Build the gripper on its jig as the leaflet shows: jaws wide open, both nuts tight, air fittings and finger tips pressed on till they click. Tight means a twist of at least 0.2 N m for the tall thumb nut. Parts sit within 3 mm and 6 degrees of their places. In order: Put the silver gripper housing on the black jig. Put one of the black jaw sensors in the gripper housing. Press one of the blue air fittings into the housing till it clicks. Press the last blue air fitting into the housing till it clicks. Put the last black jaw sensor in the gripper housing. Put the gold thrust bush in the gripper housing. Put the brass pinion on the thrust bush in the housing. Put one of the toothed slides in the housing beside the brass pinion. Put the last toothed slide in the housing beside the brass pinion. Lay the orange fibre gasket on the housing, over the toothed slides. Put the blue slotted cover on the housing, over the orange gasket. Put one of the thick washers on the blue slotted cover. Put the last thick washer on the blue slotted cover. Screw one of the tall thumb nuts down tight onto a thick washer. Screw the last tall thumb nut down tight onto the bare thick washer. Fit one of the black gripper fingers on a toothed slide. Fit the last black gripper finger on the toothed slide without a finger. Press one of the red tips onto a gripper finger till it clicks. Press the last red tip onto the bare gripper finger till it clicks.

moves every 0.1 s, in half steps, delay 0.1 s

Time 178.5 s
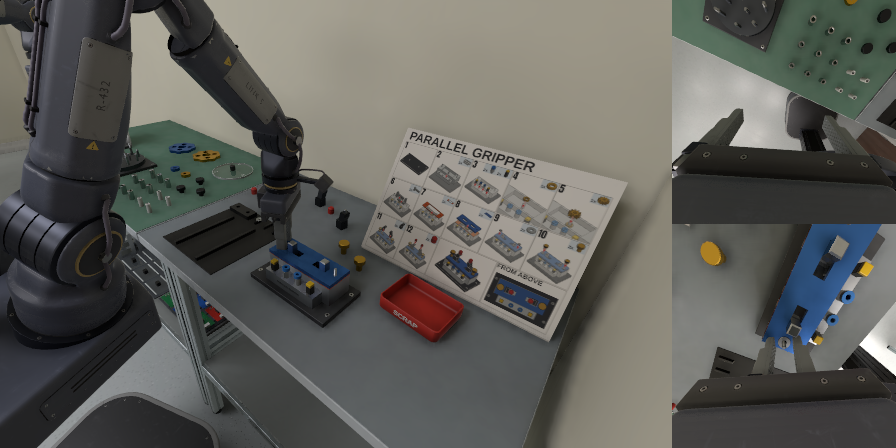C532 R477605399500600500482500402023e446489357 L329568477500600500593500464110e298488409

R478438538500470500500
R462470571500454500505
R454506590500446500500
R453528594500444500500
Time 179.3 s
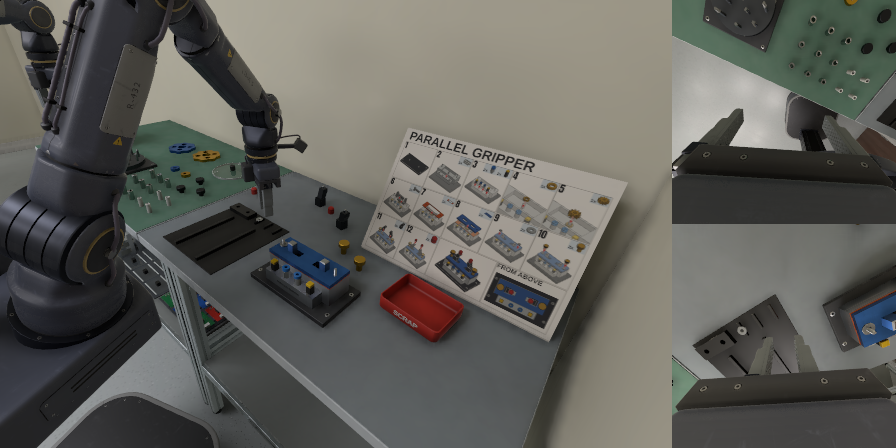C532 R462604429500600499545499411028e445492371 L329568478500600500593500464110e298488409

R461540575502454501500
R469532559502464500500
R481518533502480500500
R493504512
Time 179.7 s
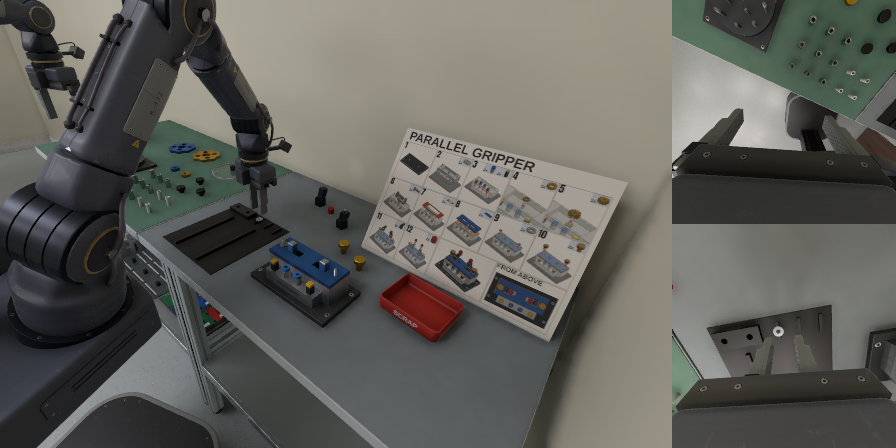C532 R455612444500600500570500429028e446499386 L329568478500600500593500464110e298488409

R500498500500498500500
R501498498500500500500
R500502498
R500520498
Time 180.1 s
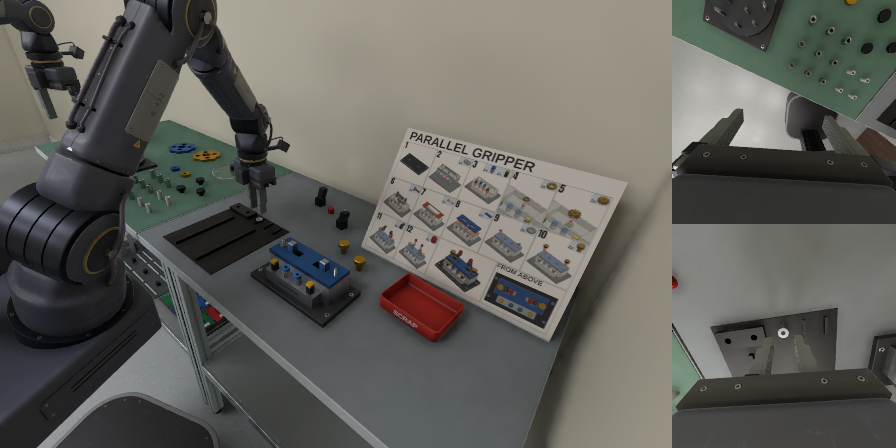C532 R454612444500600500571500430028e445500387 L329568477500600500593500464110e298488408

R500536500
R502536500
R500524500
R500512498
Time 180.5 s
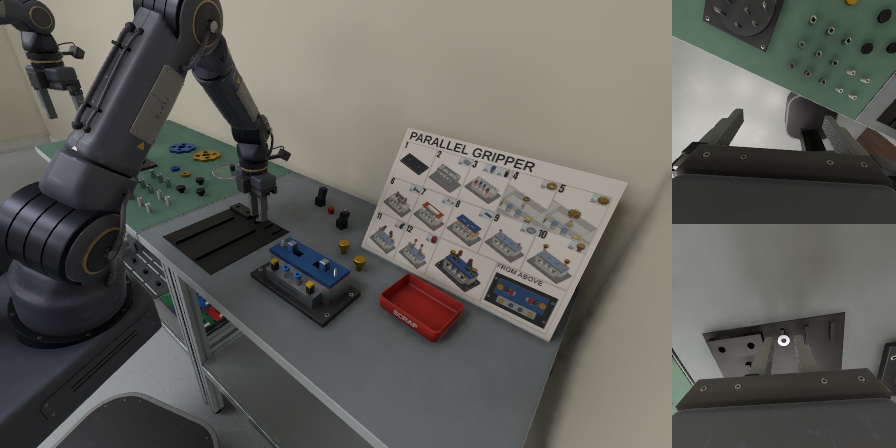C532 R455619445500600500571500430028e446503391 L329568478500600500593500464110e298488409

hold
hold
R500498498500500500471
hold
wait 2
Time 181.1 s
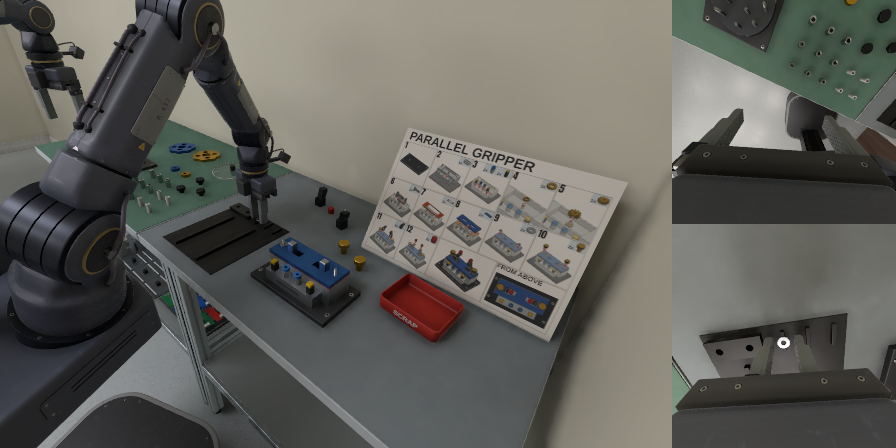C532 R455620445500600500571500430028e446504392 L329568477500600500593500464110e298488409

hold
hold
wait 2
R510458483500512500500
R522420466500524500500
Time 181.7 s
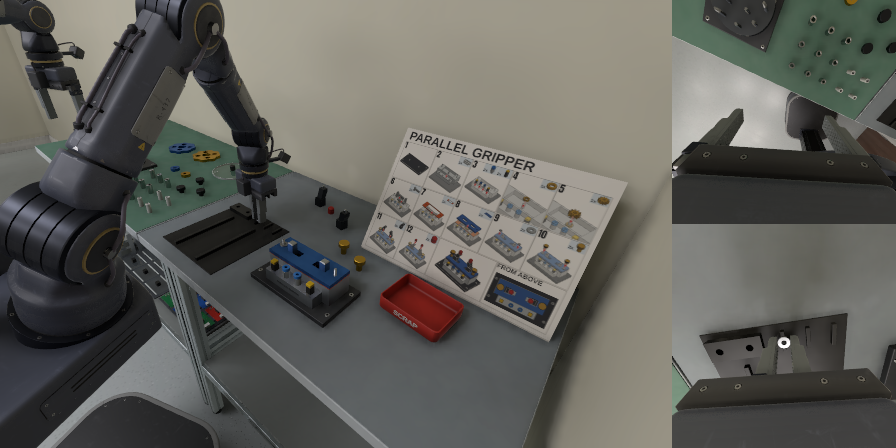C532 R454620445500600500571500430016e446504392 L329568477500600500593500464110e298488409

R541414441502532500500
R556436418500534500500
R569454403498536500500
R570466400498536500500
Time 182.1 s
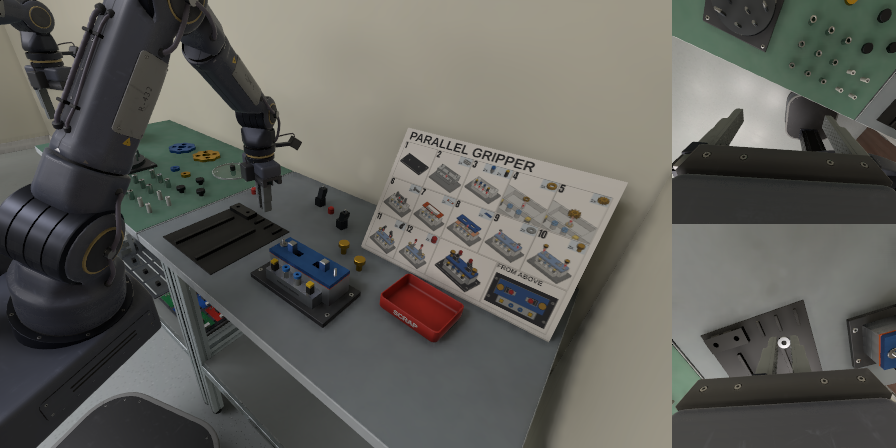C532 R463605433500600501555501416016e446494376 L329568477500600500593500464110e298488409

R573472396500538500500
R573474396500536500500
R572476398498536500500
R572476398498536500500
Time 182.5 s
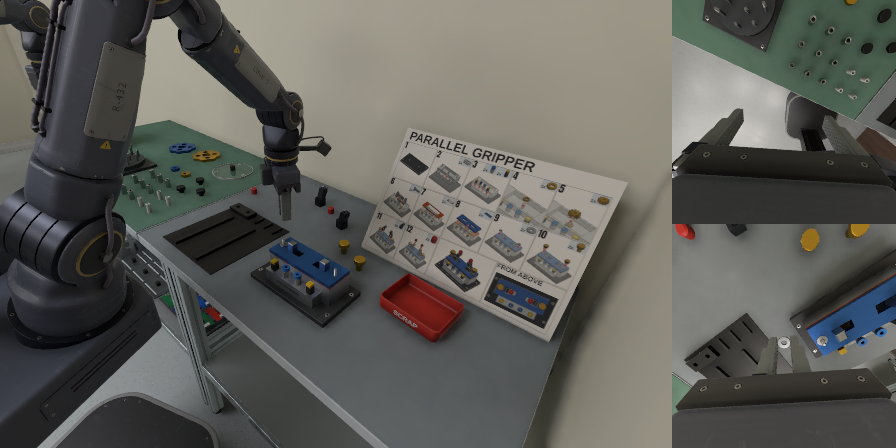C532 R478598412500600501531501405016e447490360 L329568477500600500593500464110e298488409

R573474396500536500500
R572476398500536500500
R572488398498536499500
R567506403498534499500
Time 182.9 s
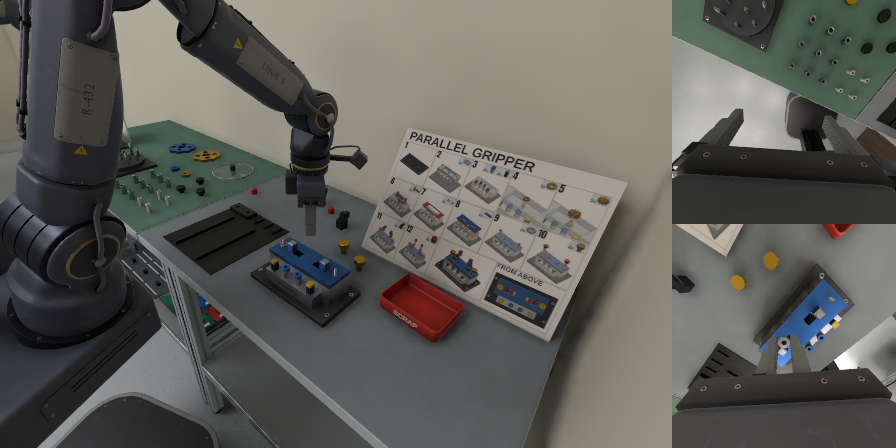C532 R493593391499600501505501400016e446488349 L329568477500600500593500464110e298488409

R547532433500528500500
R529550458500522500500
R512538483500512498500
R502514493
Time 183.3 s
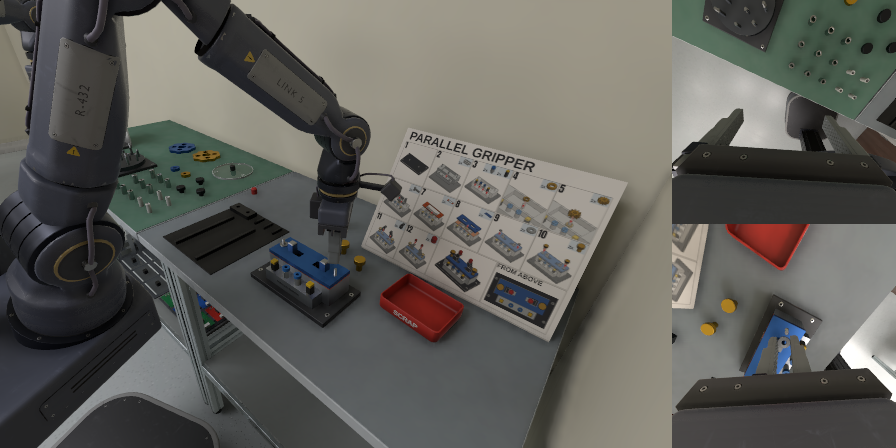C532 R504599376499600500483500401016e450490351 L329568477500600500593500464110e298488409

hold
R498498499500500500500
hold
R498502500
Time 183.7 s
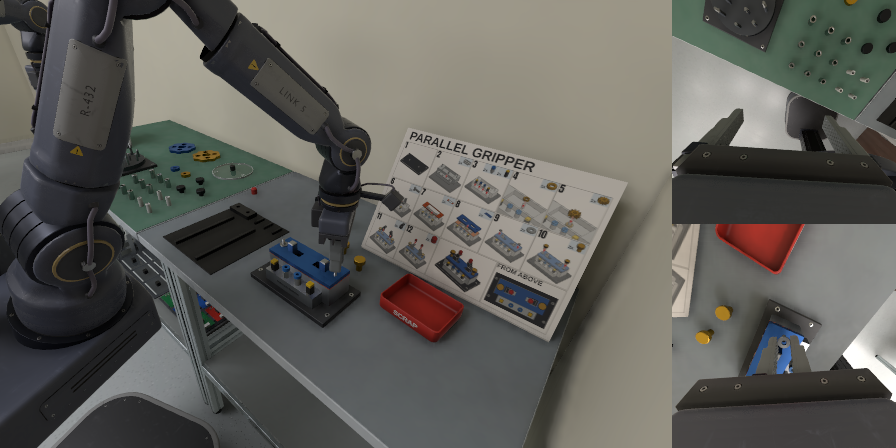C532 R504601375500600500481500402016e451491351 L329568477500600500593500464110e298488409

R496506501
R498508499
R498508499
R498510499
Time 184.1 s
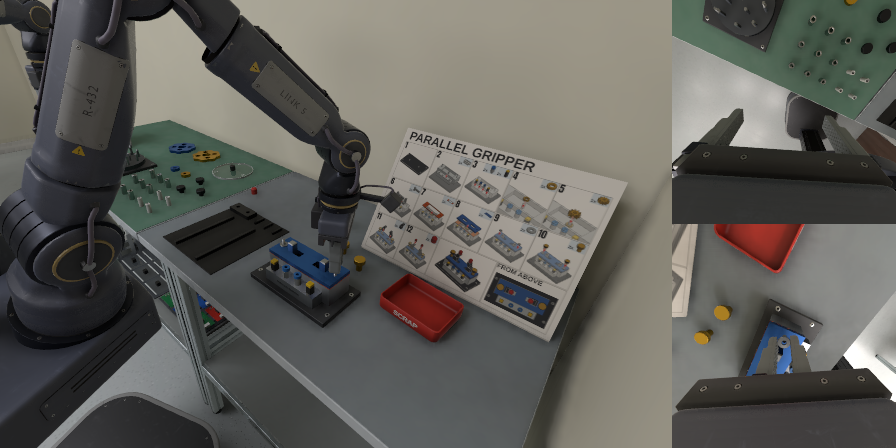C532 R504602375500600500481500402016e451491352 L329568477500600500593500464110e298488409

R498510499
R500510498
R500510498
R500510498
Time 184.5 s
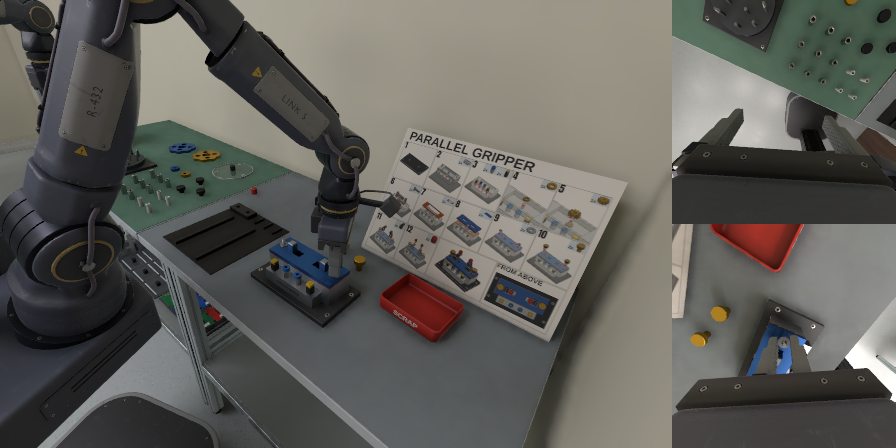C532 R504604375499600500482500402016e452492353 L329568477500600500593500464110e298488409

R500510498
hold
hold
R500500498500500500510
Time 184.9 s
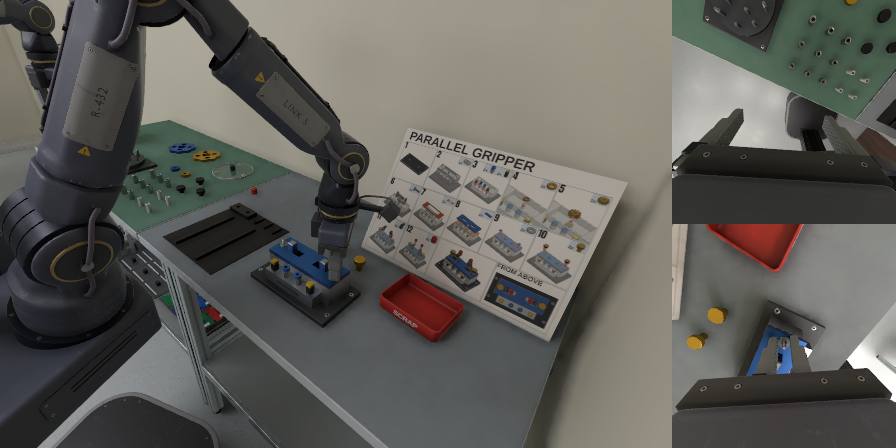C532 R504606375499600500481500402016e453492354 L329568477500600500593500464110e298488409

R500500498500500500507
hold
hold
hold
hold
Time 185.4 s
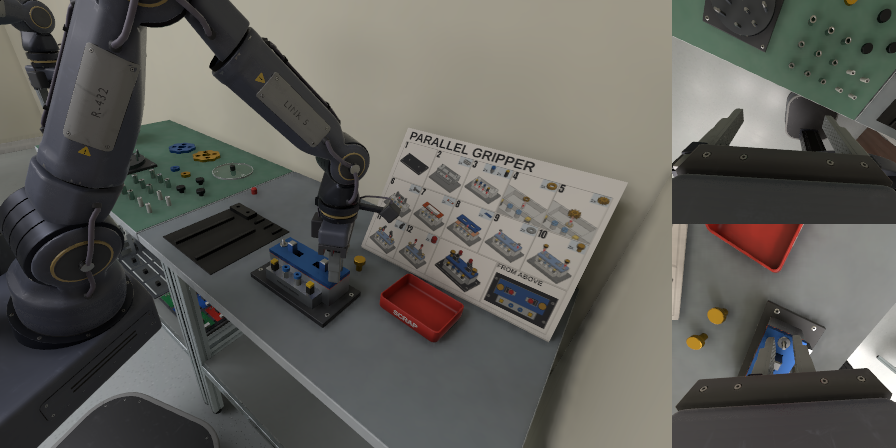C532 R504607375499600500481500402023e453492354 L329568477500600500593500464110e298488409

R498492500500498500500
R498460500500488500500
R499432506500472500500
R504442532500446500500
R508476560500426500514
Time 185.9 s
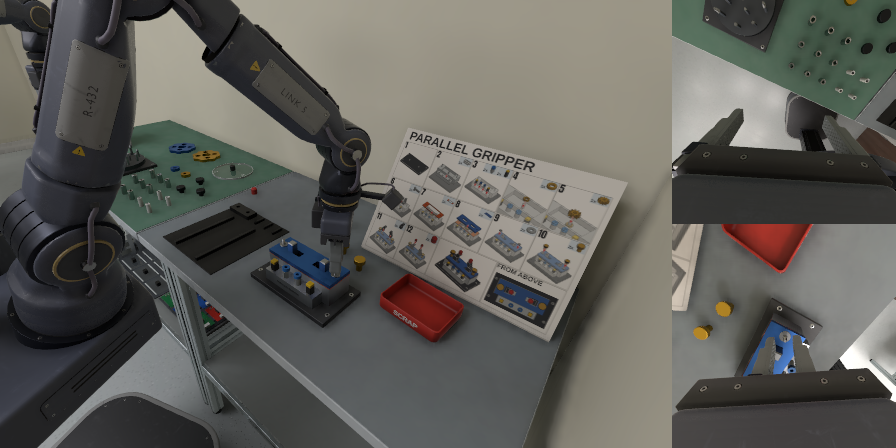C532 R504599376499600500491500400023e450490350 L329568477500600500593500464110e298488409

R510508574500416500500
R510524574500414500500
R509530570502414500500
R508532568502416500500
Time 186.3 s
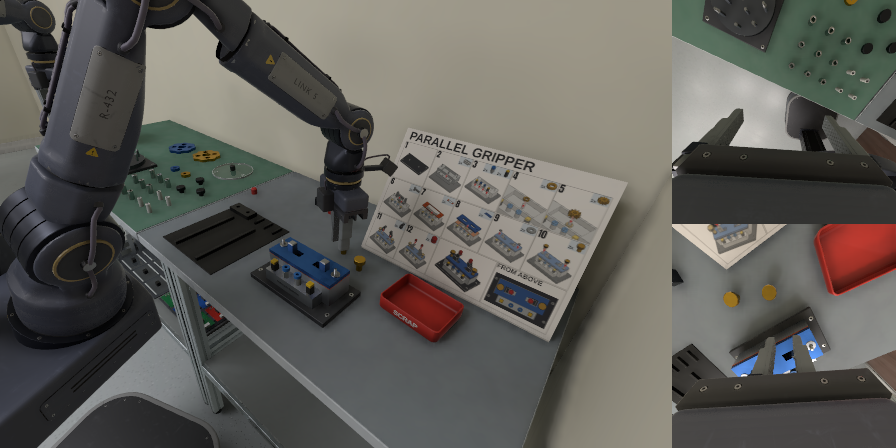C532 R507599390500600499548500412025e454493356 L329568478500600500593500464110e298488409

R508534568502414500500
R509534572500412500500
R510530566502418500500
R506528560502426500500
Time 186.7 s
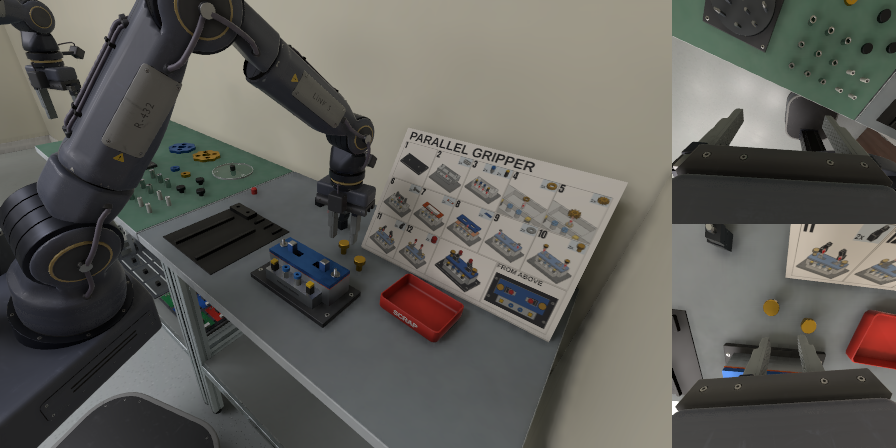C532 R509606405499600500590500457037e461500365 L329568477500600500593500464110e298488409

R503518536502454500500
R501506512
R500498500500496498500
hold
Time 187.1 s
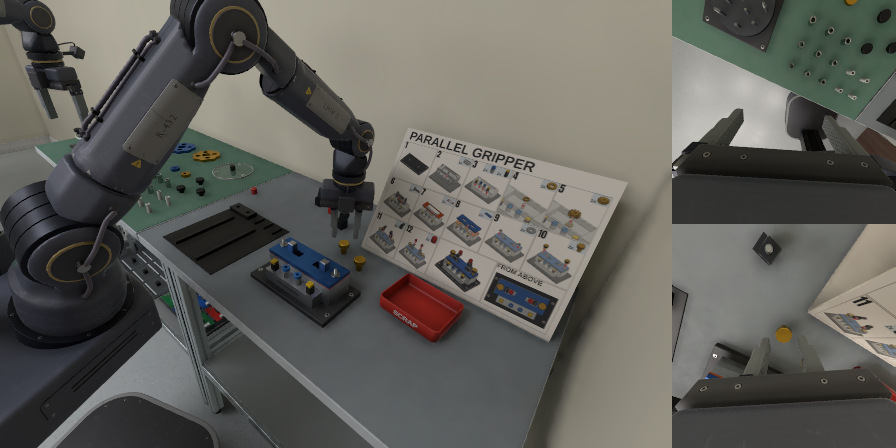C532 R510610414499600500600501491037e465505369 L329568477500600500593500464110e298488409

R498498499500500500500
R498502499
R498518500
R499536502
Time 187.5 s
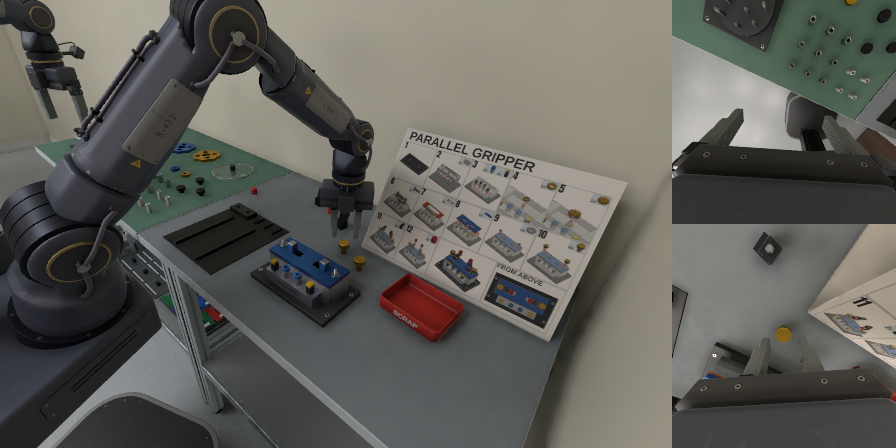C532 R510610414500600500600500492037e465505370 L329568477500600500593500464110e298488409

R498536500
R498526499
R500510498
hold
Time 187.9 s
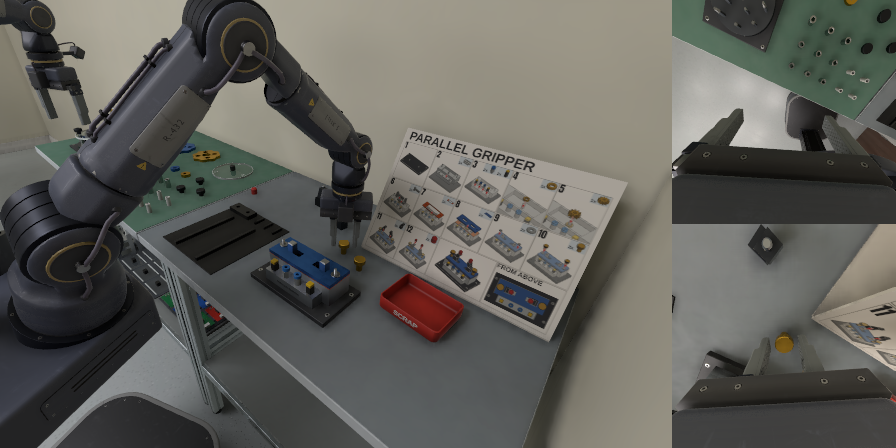C532 R510617414499600500600500492037e468508372 L329568477500600500593500464110e298488409

hold
R498498499502500500463
hold
hold
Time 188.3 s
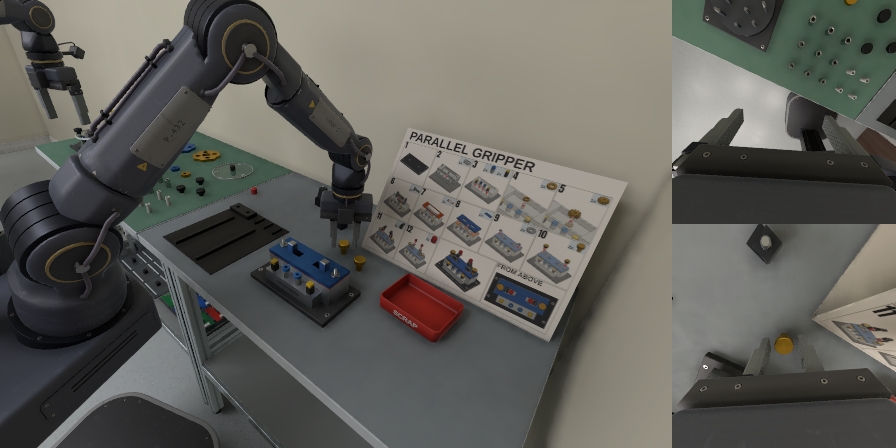C532 R510618414500600500600500492037e468508372 L329568477500600500593500464110e298488409

hold
hold
hold
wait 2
R498470492500470500500
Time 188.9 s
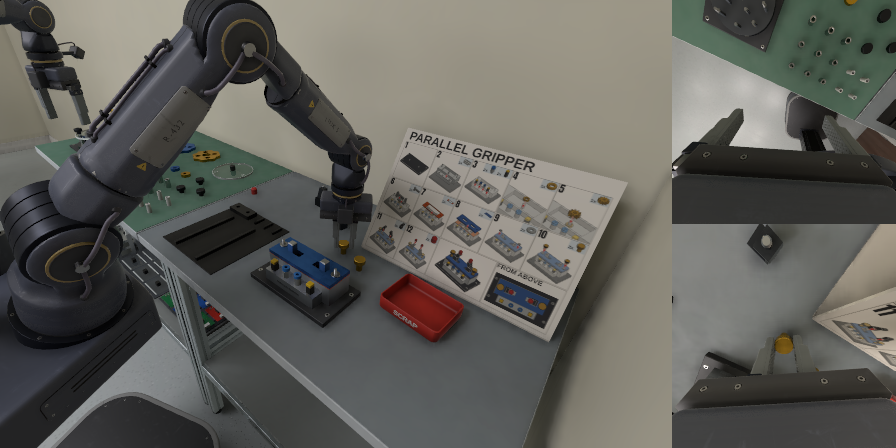C532 R510618414500600501600500492025e468508372 L329568477500600500593500464110e298488409

R497442480500438500500
R495432464500420500500
R491440453500414500500
R491450445500414500500
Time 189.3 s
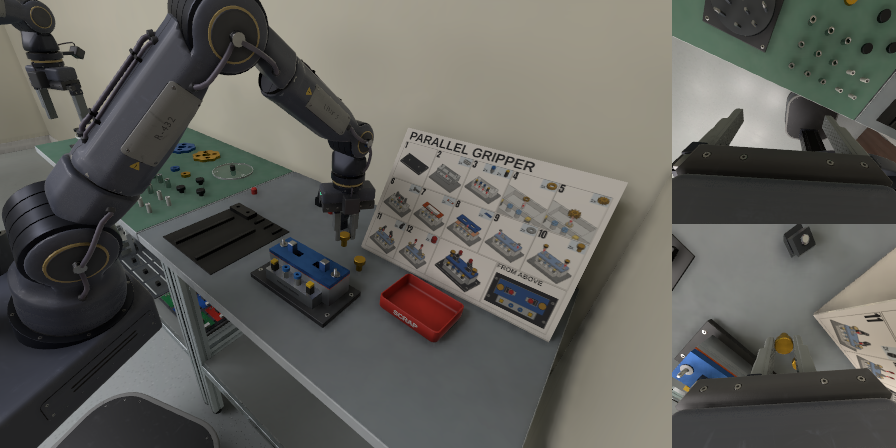C532 R509609410500600500596500529025e466503365 L329568477500600500593500464110e298488409

R489456439500412500500
R490460434500410500500
R488464435500412500500
R490462433500410500500
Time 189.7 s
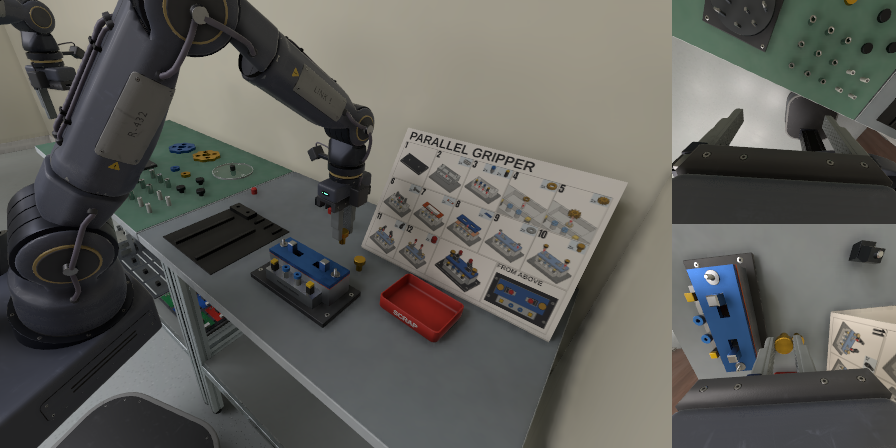C532 R507599398500600500560500580025e461497352 L329568477500600500593500464110e298488409

R490464433500410500500
R489468431500410500500
R488476433500414500500
R491492453500436500500
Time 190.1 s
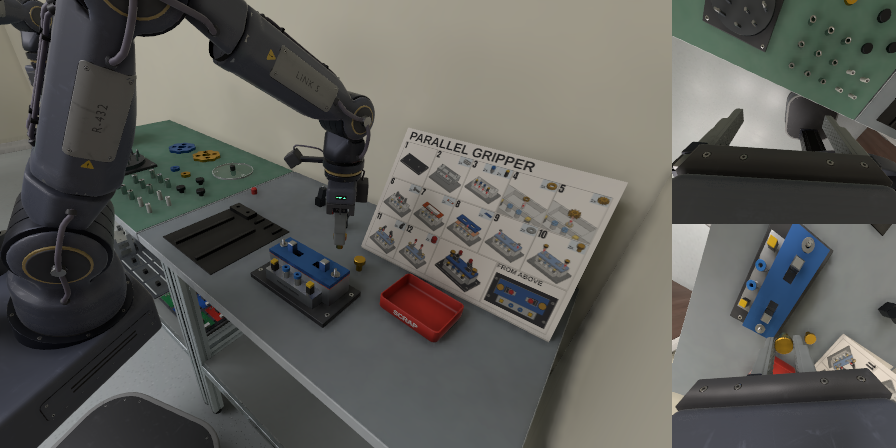C532 R505592384500600500499500600025e453492343 L329568477500600500593500464110e298488409

R496508474500460500500
R499518486500474500500
R497518486500476500500
R497516486500476500500e511508487
